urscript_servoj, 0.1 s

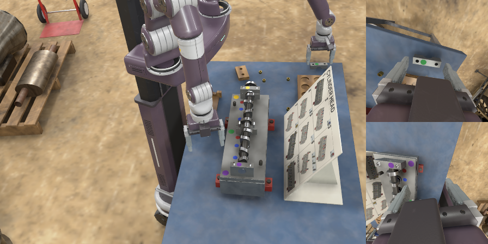R joints 33 18 36 120 1 6 18, 283 -333 231, 1 0 -100, -79 -61 0, 94. L joints 39 76 21 54 0 29 76, 424 484 41, -1 0 -100, 91 42 -1, 91. Torso joints 898. Base. Camera 768 -1077 1196, -43 58 -69, 86 50 -12
servoj([0.5802, 0.3122, 0.6202, 2.0928, 0.0219, 0.1083, 0.3156]) # right
rq_move(0) # right
servoj([0.6812, 1.3327, 0.3617, 0.9428, -0.0054, 0.5086, 1.3306]) # left
rq_move(8) # left
set_torso([0.898])
set_base([0.000, 0.000, 0.0000])

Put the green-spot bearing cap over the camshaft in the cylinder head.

servoj([0.6814, 1.3819, 0.3498, 0.9056, -0.0057, 0.5083, 1.3370]) # left
set_base([0.000, 0.000, 0.0002])
